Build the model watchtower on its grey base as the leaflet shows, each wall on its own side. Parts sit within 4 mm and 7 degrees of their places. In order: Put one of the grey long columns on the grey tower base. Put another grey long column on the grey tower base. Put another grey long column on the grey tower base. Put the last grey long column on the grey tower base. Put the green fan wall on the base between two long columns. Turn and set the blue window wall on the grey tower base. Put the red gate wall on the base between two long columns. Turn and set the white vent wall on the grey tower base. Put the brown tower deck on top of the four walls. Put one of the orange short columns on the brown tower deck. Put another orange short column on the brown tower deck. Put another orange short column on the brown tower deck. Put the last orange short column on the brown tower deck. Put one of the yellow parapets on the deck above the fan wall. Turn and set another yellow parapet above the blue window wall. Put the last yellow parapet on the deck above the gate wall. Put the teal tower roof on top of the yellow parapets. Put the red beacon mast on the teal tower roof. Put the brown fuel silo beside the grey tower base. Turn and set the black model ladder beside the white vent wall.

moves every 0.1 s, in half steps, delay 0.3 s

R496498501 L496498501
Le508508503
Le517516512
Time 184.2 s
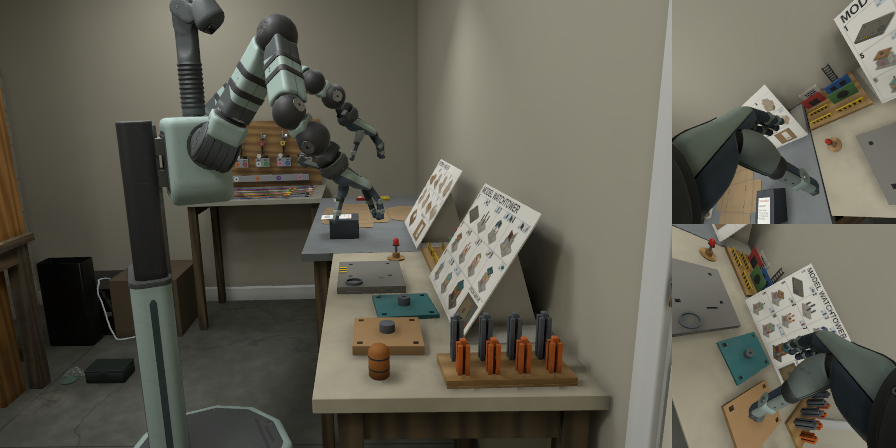C513 R510563524500600499592501538081t513490603i518589604m503590605r489590602e470462546 L524537628500600500407500462081t513510603i518411604m503411605r489410602e443473651

R499498501 Le521524516
Le521526516
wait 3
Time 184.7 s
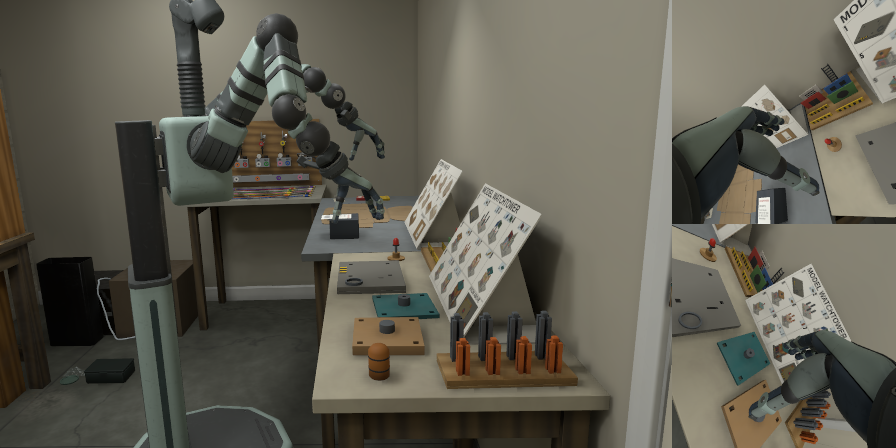C513 R510563524500600499592501538081t513490603i518589604m503590605r489590602e470462546 L524537628500600500407500462081t513510603i518411604m503411605r489410602e446477655

hold
B500497501
B501490502
B502480504
B503470506
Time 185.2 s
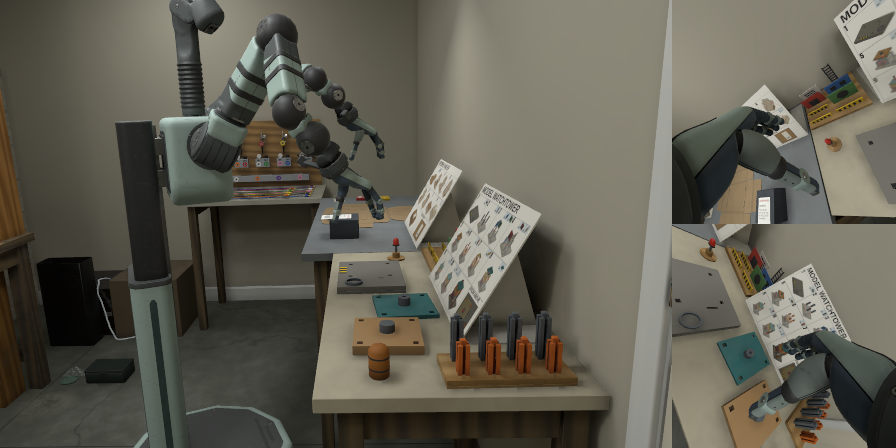C513 R510563524500600499592501538081t513490603i518589604m503590605r489590602e470462546 L524537628500600500407500462081t513510603i518411604m503411605r489410602e447477655

B504462508
B504456510
B505451511
B505447512
B506445512
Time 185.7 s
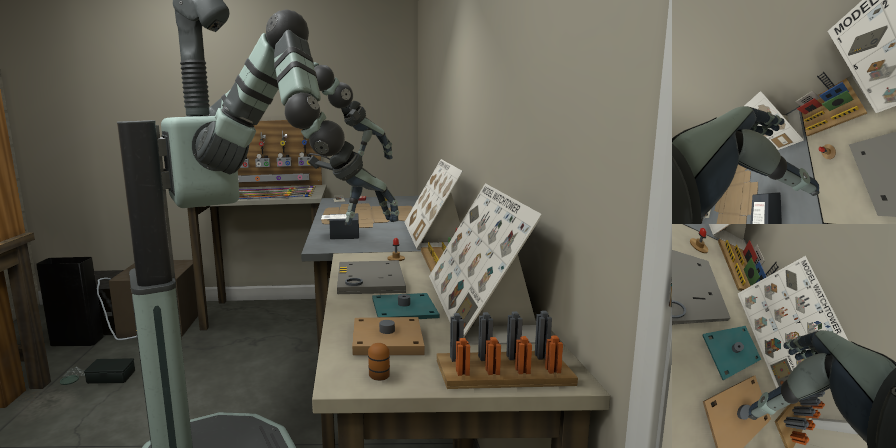C513 R521563512500600499591501541081t513490603i518589604m503590605r489590602e479462532 L531537616500600500408500460081t513510603i518411604m503411605r489410602e453477641

B506445512
B506447512
B505450511
B504454510
B504460509
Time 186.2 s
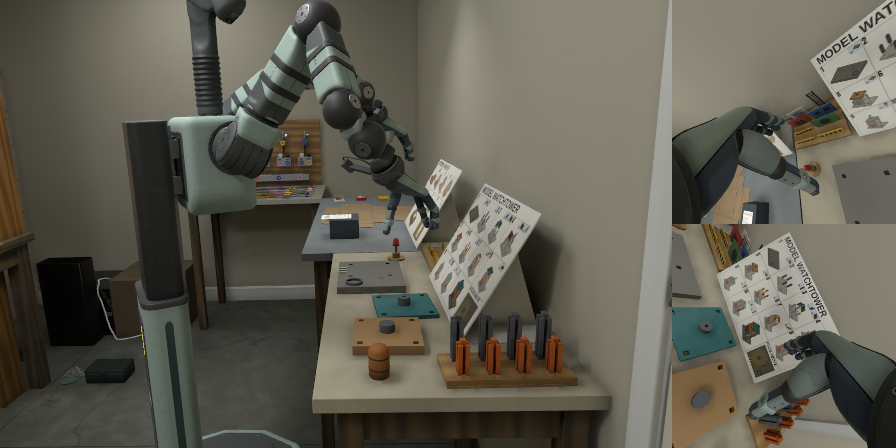C513 R539563491499600500589501545081t513490603i518589604m503590605r489590602e497462511 L545537596500600500410500455081t513510603i518411604m503411605r489410602e466477618

B503467507
B502475505
B501485503
hold
hold
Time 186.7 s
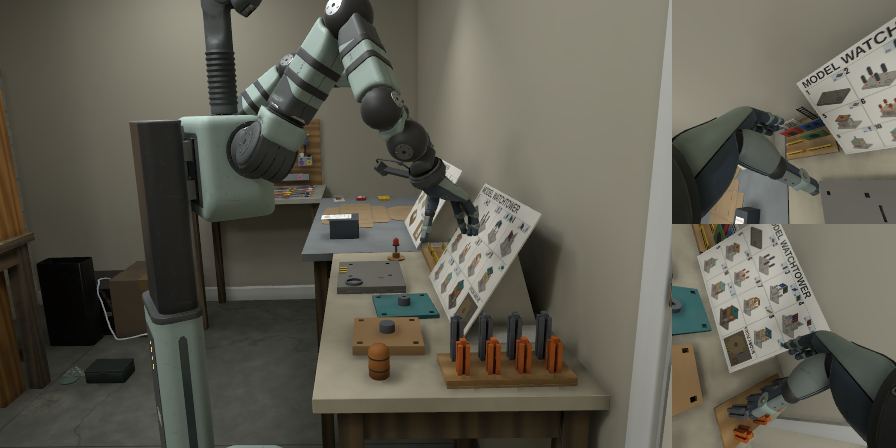C513 R551563478499600500588501548081t513490603i518589604m503590605r489590602e507462498 L554537583500600500412500453081t513510603i518411604m503411605r489410602e474477604

hold
hold
hold
hold
hold
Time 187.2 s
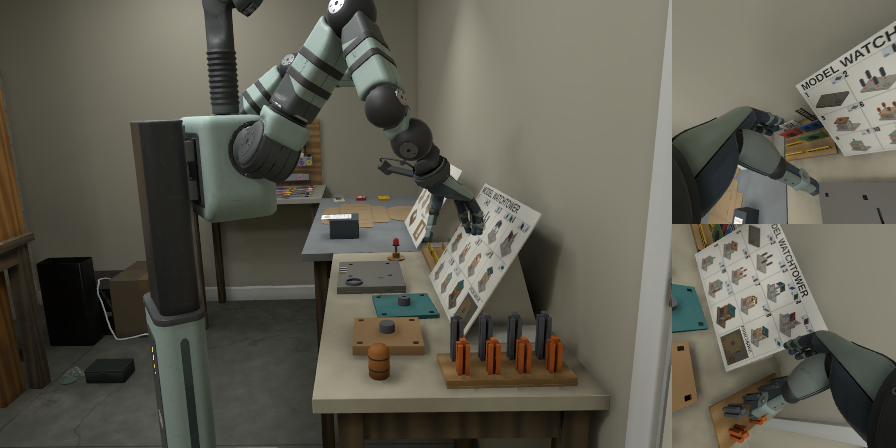C513 R552562478500600499588501548081t513490603i518589604m503590605r489590602e509462495 L555537583500600500412500453081t513510603i518411604m503411605r489410602e475477601

hold
hold
Rm500499500
Ri498500500m500487500r500493501
R499500499i497500500m500460488r500468497
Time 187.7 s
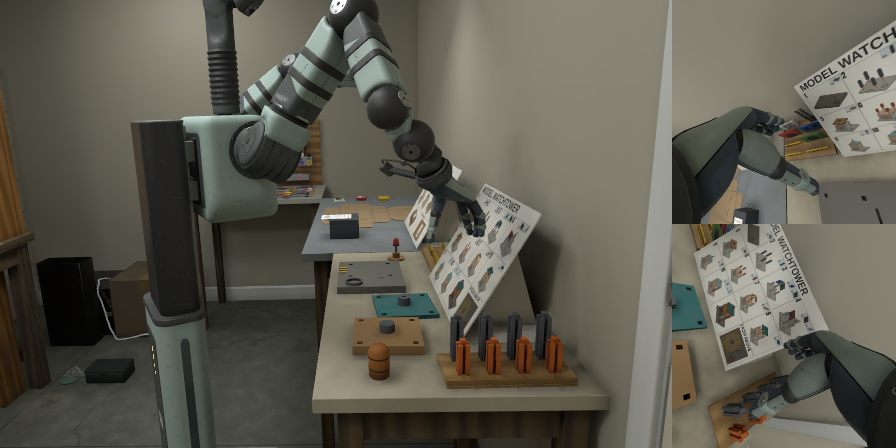C513 R553563477500600499588501548081t513490603i518589604m503590605r489590602e510462495 L555537582500600500412500453081t513510603i518411604m503411605r489410602e475477601

Ri496500500m501454471r501447475
Ri497500500m502466461r502456458
Rm502486470r501479463
Rr501496480
hold
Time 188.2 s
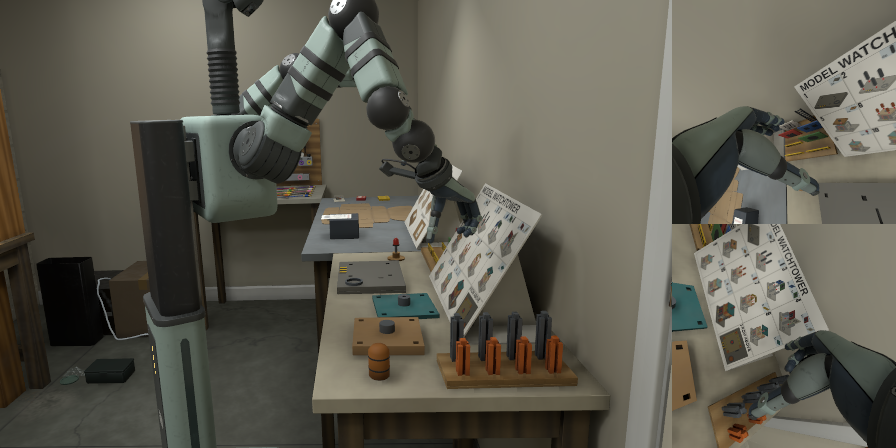C513 R553563477500600499588501548063t513490603i514589604m504541577r491537579e510462495 L555537582500600500412500453081t513510603i518411604m503411605r489410602e475477601

Rr500500495
R497496497500496500500 L491496506
R496490496500490500500 L480488517
R496494493500482500500 L464486532e475476535
R496508490500474500500 L445494550e462470553
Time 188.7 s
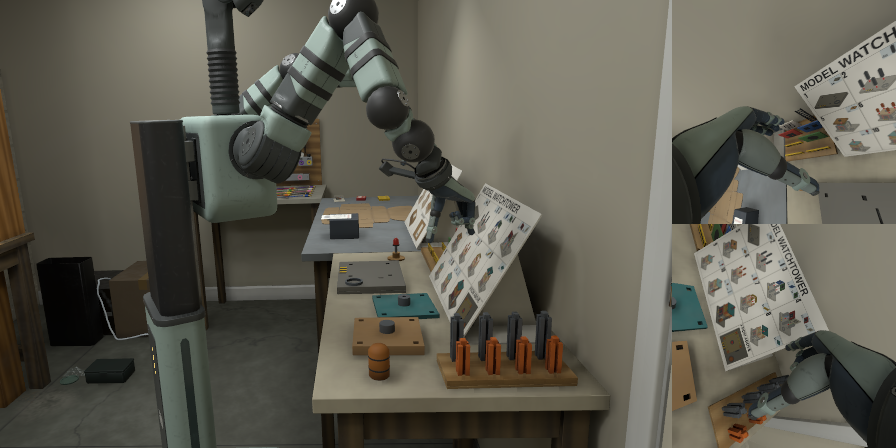C513 R553563477500600499587501549061t513489603i513589604m506537563r491534556e510462494 L555537583500600500412500453081t513510603i518411604m503411605r489410602e475477601

R497522486500468500500 L434506561e457476570
R497530483500464500500 L430514568
R497534483500462500500t500503501i500497501 L428516570
R497534483500462500500t500507501i500494501 L428518570
R497534483500464500500t500509501i500491501 L428518570
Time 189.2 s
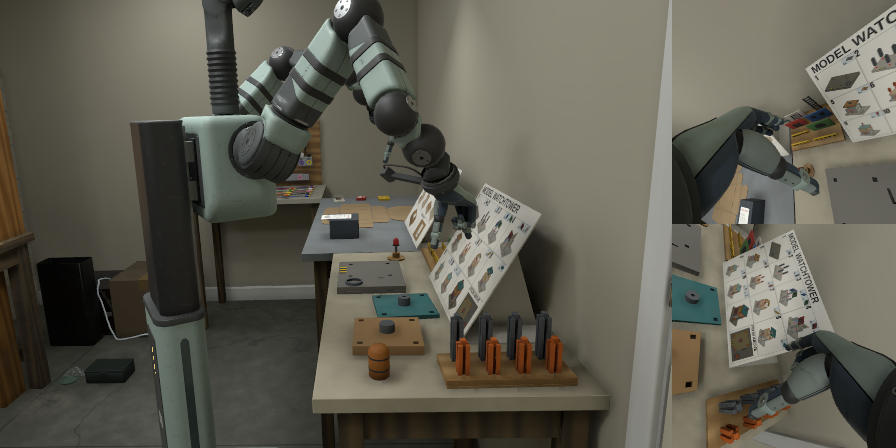C513 R553566474499600500572501569061t513489603i513589604m506537563r491534556e513467485 L541537596501600500412501453081t513510603i518411604m503411605r489410602e465470618

R497534483500464500500t500510500i500490500 L427516571
R497534483499462499500t500510500i500490500 L427518571
R497534483499462499500t500511500i500490500 L425518570
R497534483500464500500t500511500i500490500 L427518571e433524565
R497534483500464500500t500512500i500489500 L428518570e428532564
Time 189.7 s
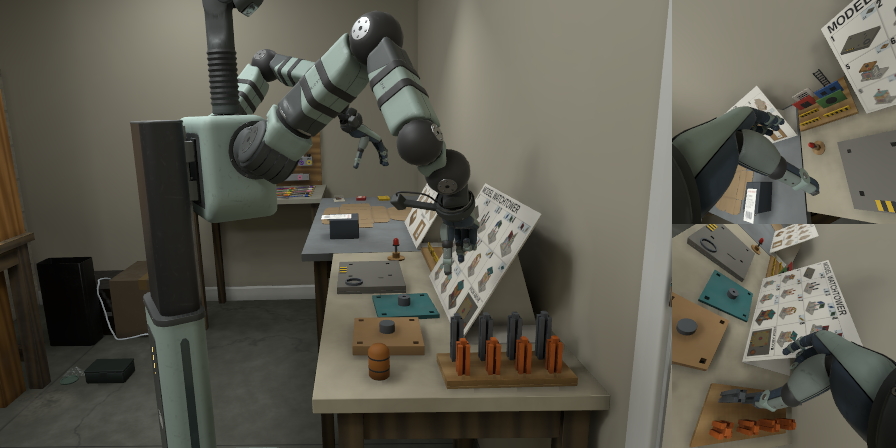C513 R553577469500600499543501590041t513502604i513575605m506537563r491534556e520478475 L522543615500600500412500453081t513510603i518411604m503411605r489410602e448471638

R499534484500464500500t500501500i500498500 L427518571e423536558
R499532484500466500500t500505499i500494499m500500498r500500498 L427518571e416542554
R496532487500474500500t500499500i500498500m499500500r501500500 L430518565e417548547
R497530491500482500500t500503500i500497500 L435520560e423552538
R499520496500490500500t500501500i499500500m500500501r500500501 L448520550e439548529
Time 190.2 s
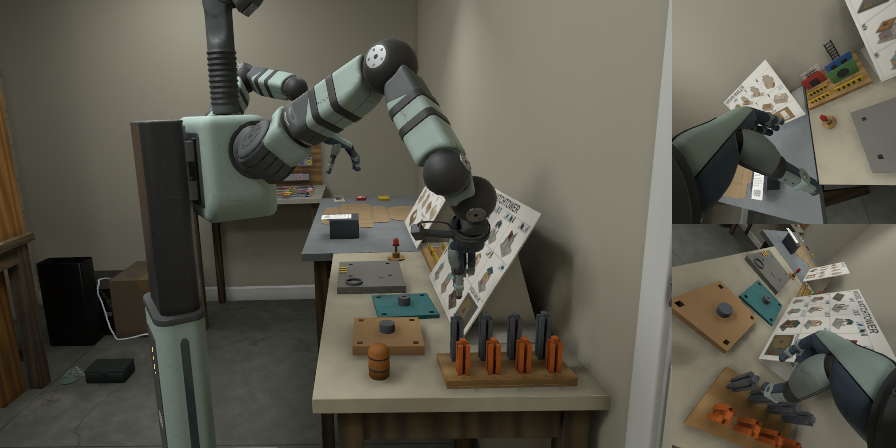C513 R553586464500600500510500599024t513514604i513564605m506537562r491534555e525490467 L502548634500600500412500453081t513510603i518411604m503411605r489410602e426480655

R499508499t500506499i500495499m500500499r500500499 L466520533e462538518
Rt500502500i500499500m501500500r499500500 L481516518
Rt500502500i500499500 L491508506
Rt500506500i500495500m500500499r500500499
Rt499500500i500501500m499500500r501500500 L497498500
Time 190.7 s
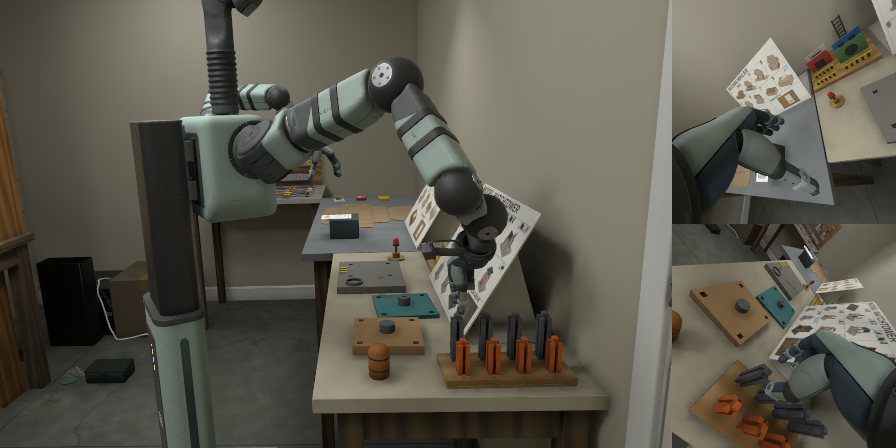C513 R553591463500600500501500600018t513518604i513560605m505537562r492534555e526495465 L491553645500600500412500453081t513510603i518411604m503411605r489410602e412490661

Rt500499500
Rm500500501r500500501
hold
R496496501 L496498501
hold
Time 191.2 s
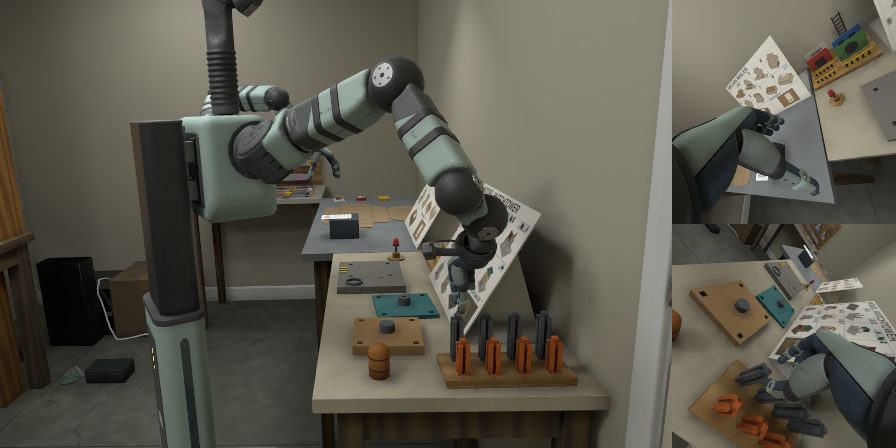C513 R553591463500600500501500600017t513519604i513561605m505537562r492533555e526495465 L490554645500600500412500453081t513510603i518411604m503411605r489410602e411491662

R496498501
hold
hold
R497512503501498499500
R497528506
R497538506500500497500
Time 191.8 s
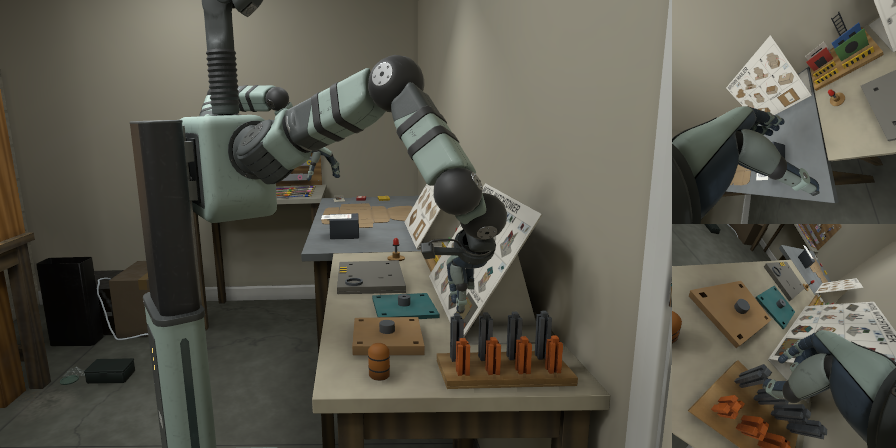C513 R553591463500600500501500600018t513519604i513561605m505537562r492534556e526494466 L490553645500600500412500453081t513510603i518411604m503411605r489410602e411491662

R499542504
R499538501
R499528499500500500500
R497514500
hold
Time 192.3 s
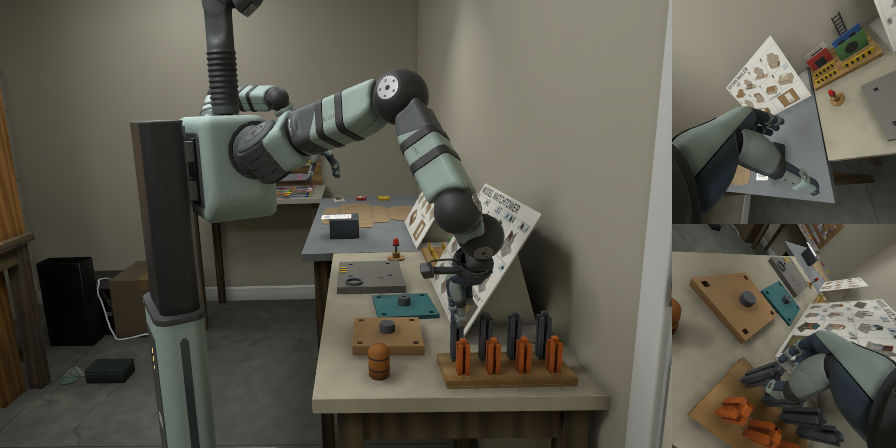C513 R553600464501600500501500600018t513519604i513561605m505537562r492534556e528500465 L490553645500600500412500453081t513510603i518411604m503411605r489410602e411491662

hold
Rt500501500
Rt500505500i500497500
hold
Ri500497500
Rt500503500i500497500
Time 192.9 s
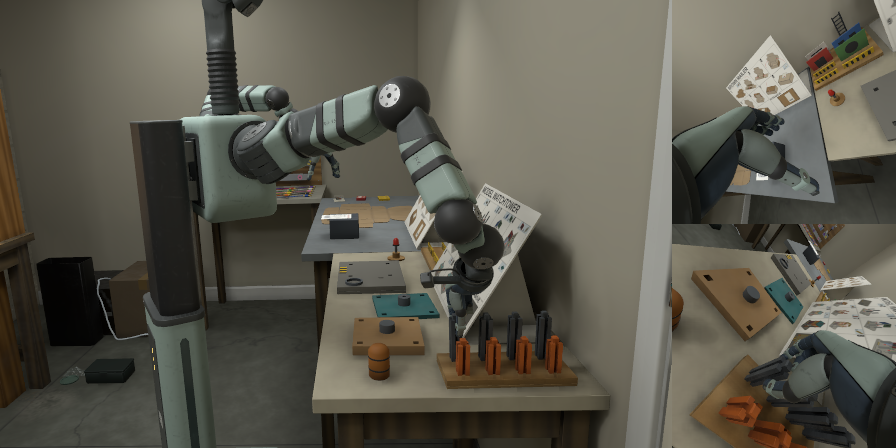C513 R553603464501600500501500600016t513520604i513560605m505537562r492534556e528503464 L490553645500600500412500453081t513510603i518411604m503411605r489410602e411491662

Rt500503500
Ri500497500
Rt499503500i499497500
Rt500503500
Rt500501500i500499500m500500499r500500499
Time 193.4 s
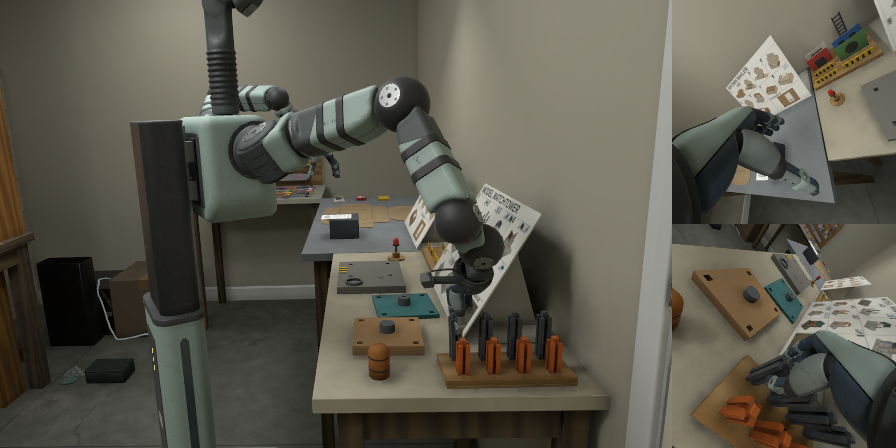C513 R553603464501600500501500600009t513525604i513557605m505537562r492534556e528503464 L490553645500600500412500453081t513510603i518411604m503411605r489410602e411491662

R497496500m500500498r500500498
R499478501t500503499i501497499
R497458503m500500498r500501498
R494438517
R491428537i500498500
R486450566m500500499
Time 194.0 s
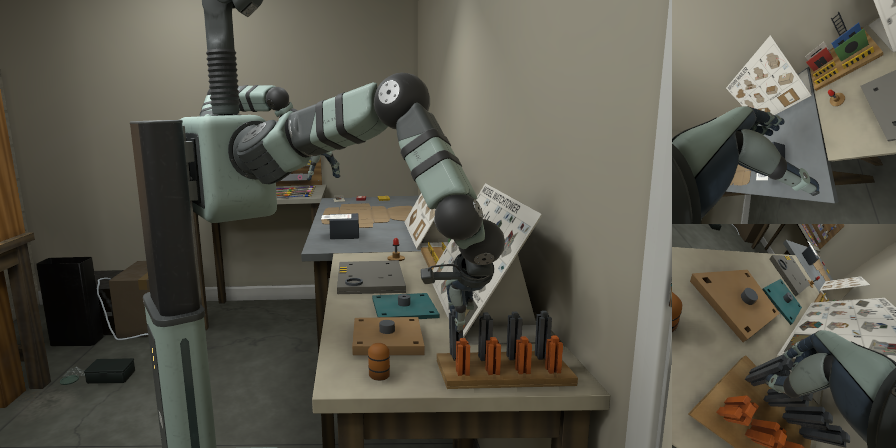C513 R553600464501600500501500600008t513526604i513555605m505537561r492534554e528501464 L490553645500600500412500453081t513510603i518411604m503411605r489410602e411491662

R483482595
R481500604
R483504606500502500500
R481504604
R480504603
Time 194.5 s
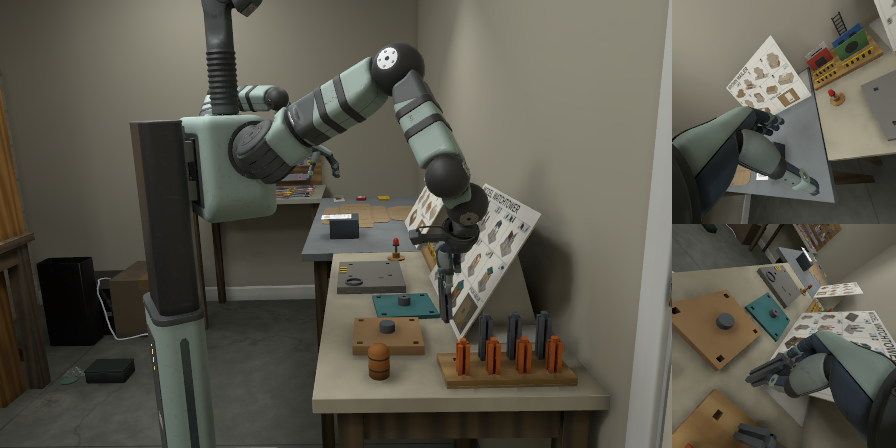C513 R550588480501600500501500600008t513526604i513556605m505537559r492535553e529488478 L490553645500600500412500453081t513510603i518411604m503411605r489410602e411491662

R480504603
R481504604
R483504603
R483504603501500501500
R483504603
